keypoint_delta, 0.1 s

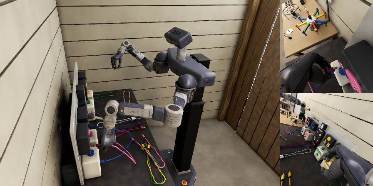R -184 680 1584, -4 94 -35, -59 -30 -75, 24, tips 15 27 124, 24 66 125, 6 67 126, -10 40 66, -21 39 59. L -195 786 772, -39 86 34, -21 -44 87, 8, tips 14 -33 124, 25 -57 126, 5 -54 125, -10 -42 56, -22 -42 51. Base. Camera 1014, 1 51 86, 100 -2 0

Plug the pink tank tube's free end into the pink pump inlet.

R500500500503501503497499497t500500500i500500500m500500500r500500500l500500500 L491499497504505492501498506t504477492i497511495m500511495r500500500l500500500 B500500500
